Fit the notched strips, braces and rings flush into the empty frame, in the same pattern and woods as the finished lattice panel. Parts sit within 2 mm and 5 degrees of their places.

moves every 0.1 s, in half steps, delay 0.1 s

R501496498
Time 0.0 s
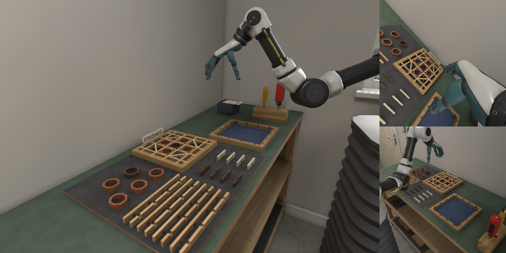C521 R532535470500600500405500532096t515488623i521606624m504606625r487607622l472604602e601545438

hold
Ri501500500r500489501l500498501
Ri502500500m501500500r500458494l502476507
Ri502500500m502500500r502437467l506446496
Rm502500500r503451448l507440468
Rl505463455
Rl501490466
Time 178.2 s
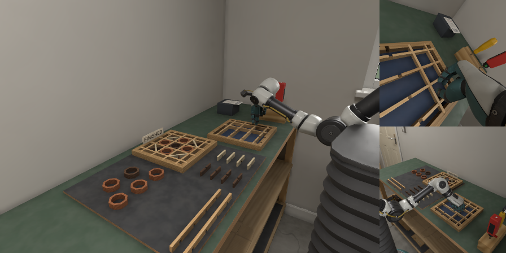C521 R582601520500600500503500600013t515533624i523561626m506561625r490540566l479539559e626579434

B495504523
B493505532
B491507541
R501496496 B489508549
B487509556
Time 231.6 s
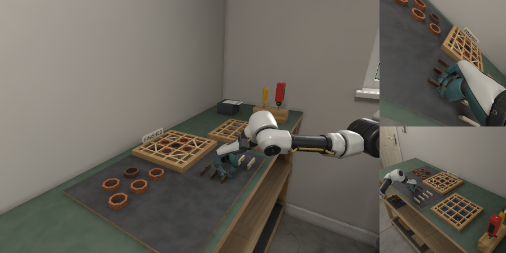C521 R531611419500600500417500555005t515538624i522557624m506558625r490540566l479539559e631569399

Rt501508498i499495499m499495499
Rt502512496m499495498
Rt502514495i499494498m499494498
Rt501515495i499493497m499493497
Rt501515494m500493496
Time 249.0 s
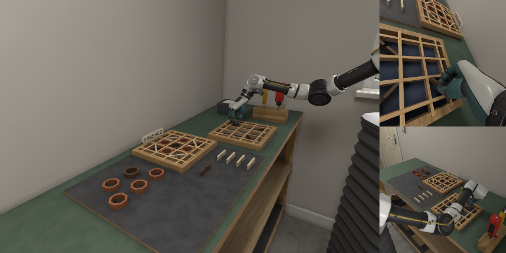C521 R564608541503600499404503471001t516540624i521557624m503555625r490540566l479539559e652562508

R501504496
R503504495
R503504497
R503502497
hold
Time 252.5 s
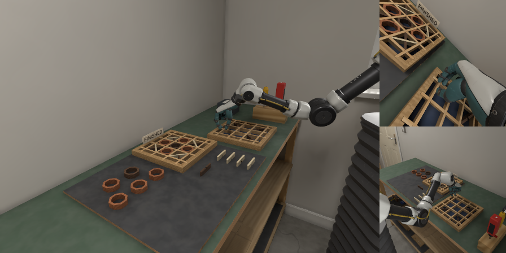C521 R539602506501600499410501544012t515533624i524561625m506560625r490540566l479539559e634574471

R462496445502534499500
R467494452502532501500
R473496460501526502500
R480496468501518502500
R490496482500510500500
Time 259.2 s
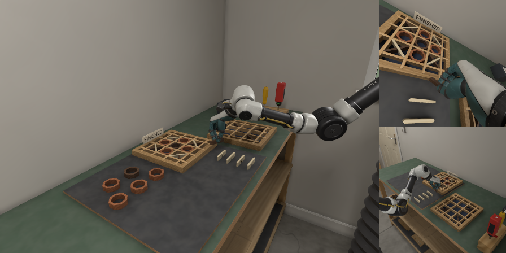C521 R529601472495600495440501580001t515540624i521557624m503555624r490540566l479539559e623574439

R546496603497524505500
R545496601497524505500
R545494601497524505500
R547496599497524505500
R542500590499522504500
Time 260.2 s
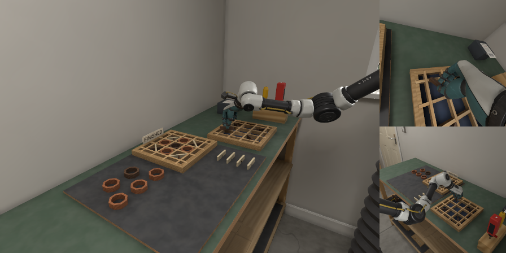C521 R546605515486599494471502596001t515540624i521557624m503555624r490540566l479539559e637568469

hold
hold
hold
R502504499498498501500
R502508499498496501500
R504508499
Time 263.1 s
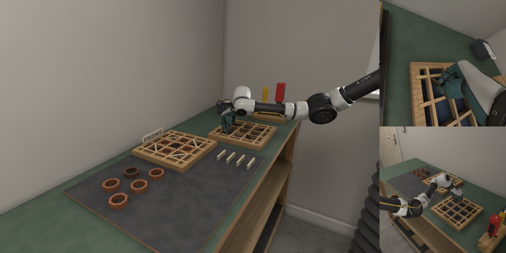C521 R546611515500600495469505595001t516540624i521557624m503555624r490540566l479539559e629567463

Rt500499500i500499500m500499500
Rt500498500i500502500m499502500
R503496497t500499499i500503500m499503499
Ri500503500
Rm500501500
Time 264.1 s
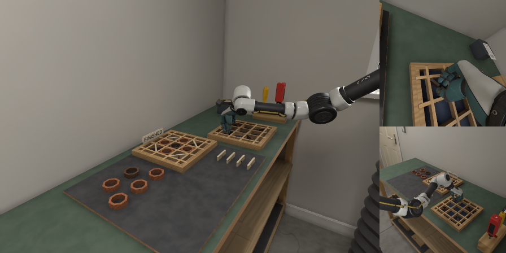C521 R546610515500600495469505595011t516534624i523560625m504560625r490540566l479539559e629567463

R504464486500496500500
R507460467500490500500
R511466440502486499500i501500500
R514478414502480499500
R515490399502474499500
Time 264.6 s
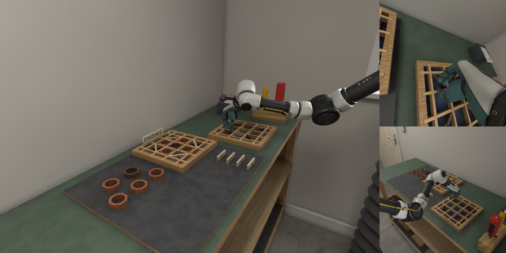C521 R547602506500600496462504593012t515533624i524560625m506560625r490540566l479539559e633569464

R515496391501472502500
R515498391501472502500
R515498391502472499500
R515498391502472499500
R515496391500474500500
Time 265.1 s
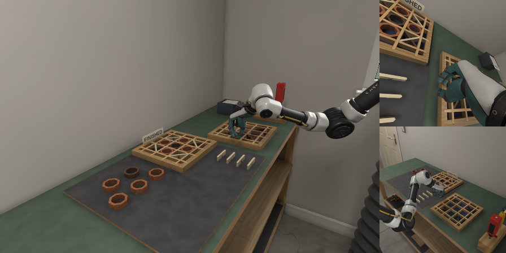C521 R552602478500600498440502580012t515533624i524560625m506560625r490540566l479539559e642580455

R516494393500474500500
R516492395502474499500
R515490397502474501500
R513492406501476502500
R512494421500480500500
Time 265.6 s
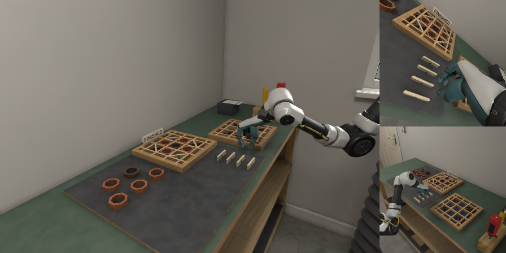C521 R556601451500600500423500564012t515533624i524560625m506560625r490540566l479539559e646588434

R510500443500484500500
R507504460500490500500
R504504480
hold
hold
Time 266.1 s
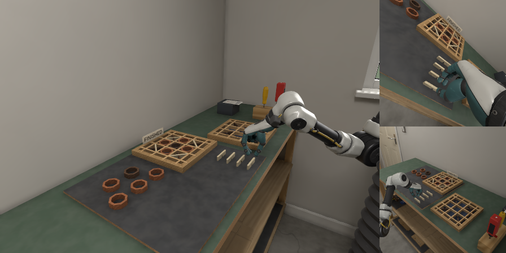C521 R558601440500600500417500556012t515533624i524560625m506560625r490540566l479539559e649590421

hold
hold
R499510496
R499524496
R499532496
R499532498
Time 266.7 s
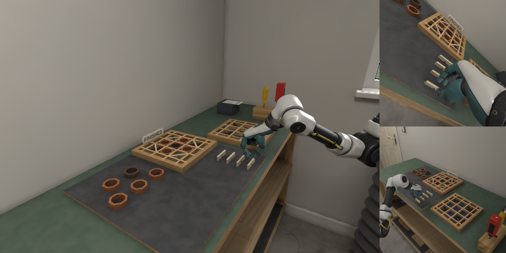C521 R558605440500600500417500556012t515533624i524560625m506560625r490540566l479539559e650590421

R499528498
R499520498501498502500
R501508498
R501500498500500500500
hold
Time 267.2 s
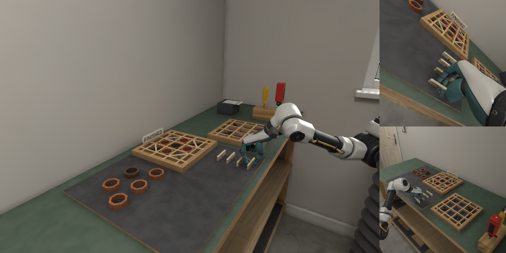C521 R557611439499600500417500555012t515533624i524560625m506560625r490540566l479539559e653591422

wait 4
R502498499
hold
hold
hold
Rt501507500i498494498m499496500
hold
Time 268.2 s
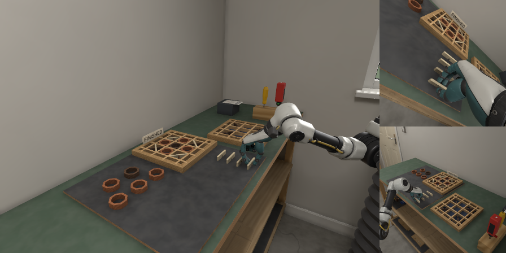C521 R557611440500600500417500556012t515533624i524560625m506560625r490540566l479539559e653591422

Rt501508499i498494498m499496500
Rt501510498i498494498m499496500
Rt501512497
Rt501513496i498494498m499496500
Rt501515495i499493497
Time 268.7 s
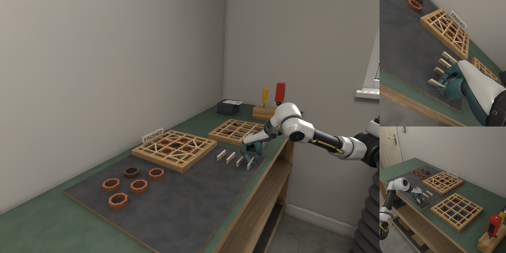C521 R557611440500600500417500556003t515539625i521556624m504557626r490540566l479539559e653591422

Rt501516494m499495498
Rm500493497
hold
hold
R500484500
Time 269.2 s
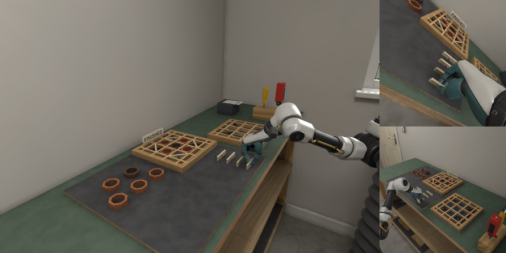C521 R557611440500600500417500556002t515540624i521557624m503556627r490540566l479539559e652591422

R501470504500498500500
R497456518498490501500
R496452537496482501500
R495460554494474502500
R494474564494470500500
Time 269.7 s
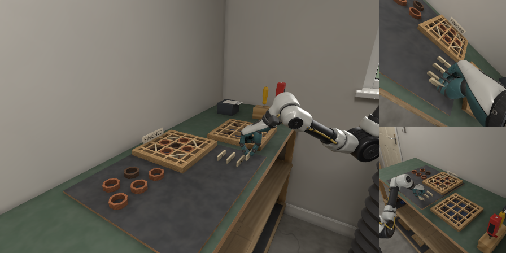C521 R556603445499600498412500548002t515540624i521557624m503556626r490540566l479539559e650590429

R493486567493468498500
R493492567494468500500
R495496560494470500500
R495496554494474500500
R496496543495480497500
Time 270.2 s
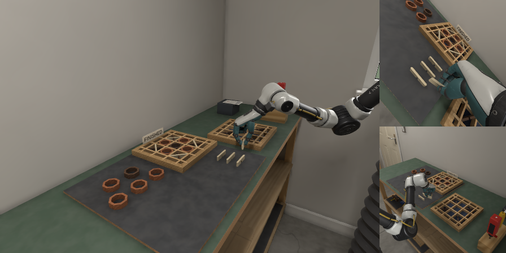C521 R554601462502600493402504522002t515540624i521557624m503556626r490540566l479539559e653580463

R497494532496484499500
R499496517
hold
hold
hold
hold
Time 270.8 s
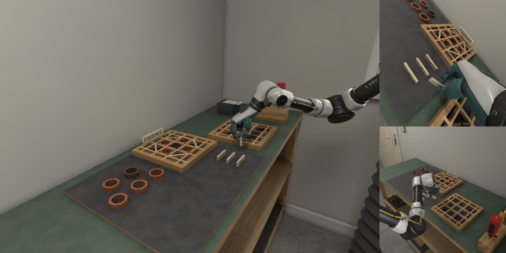C521 R554601468503599490401505513002t515540624i521557624m503556626r490540566l479539559e654572475

hold
B494498496
B483493490
B472489484
B464486480
B460485478
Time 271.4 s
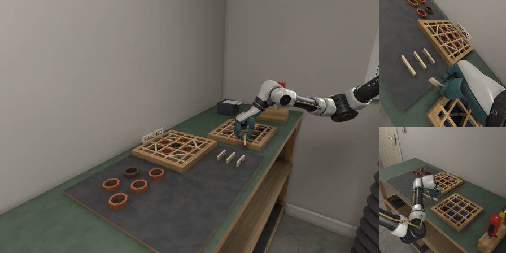C521 R561601474504599490401505515002t515540624i521557624m503556626r490540566l479539559e664571479

B461485478
B468488481
B477491486
B488496493
hold
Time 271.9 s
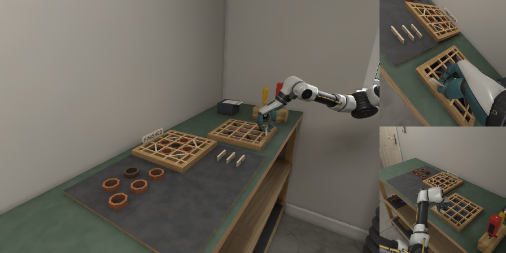C521 R589600493502599490403504523002t515540624i521557624m503556626r490540566l479539559e688572488

hold
hold
hold
hold
hold
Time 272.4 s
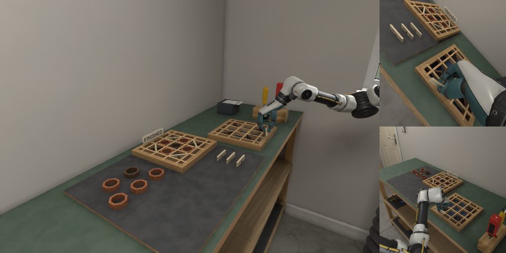C521 R588601493503599490403505523002t515540624i521557624m503556626r490540566l479539559e689572489

hold
hold
hold
hold
R502496512500494500500
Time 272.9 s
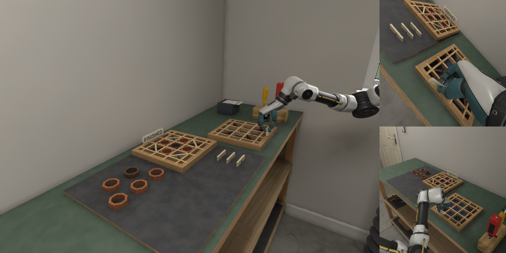C521 R589601493502599490403505523002t515540624i521557624m503556626r490540566l479539559e690572489

R502496527498488499500
R502496541496480499500
R500496548496474499500
R500496556496472499500
R500496563495470497500
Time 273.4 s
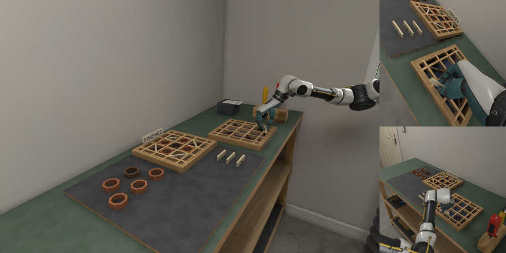C521 R589601501505599488401506510002t515540624i521557624m503556626r490540566l479539559e690564496

R501496566495468497500
R500496563495470497500
R502500554496474499500
R501504544496476499500
R503514530498482499500
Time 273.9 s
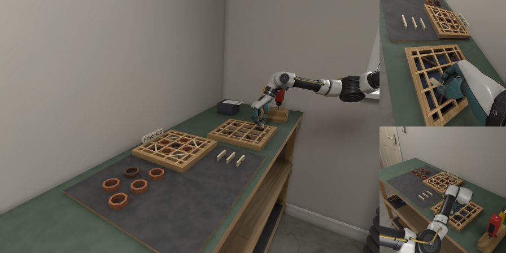C521 R589601518511598485402508483002t515540624i521557624m503556626r490540566l479539559e681556500

R503518516499490498500
R504512505502496499500
hold
R501496498
R501496498500500500500
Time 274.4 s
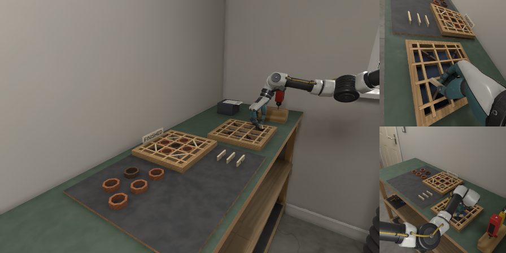C521 R589605522513598485404508474002t515540624i521557624m503556626r490540566l479539559e674556497

hold
hold
R504500499
R504506499500498500500
R504508499
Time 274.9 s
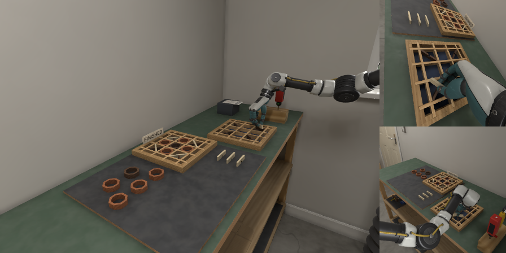C521 R589605522513598485404508474002t515540624i521557624m503556626r490540566l479539559e674556497

R502504499
R501500504
R499500504502500501500
R501500502507500502500
R501498498512500505500
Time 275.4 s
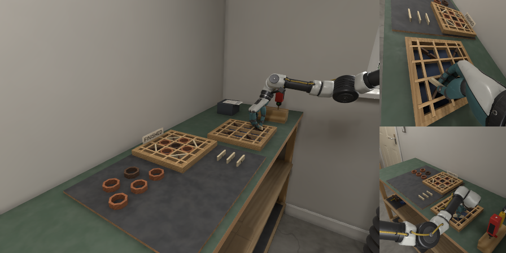C521 R589607524513598485404508473002t515540624i521557624m503556626r490540566l479539559e672556496

R505498496517500516500
R508500493522500523500
R511500495517500520500
R509498495508500514500
R505498494
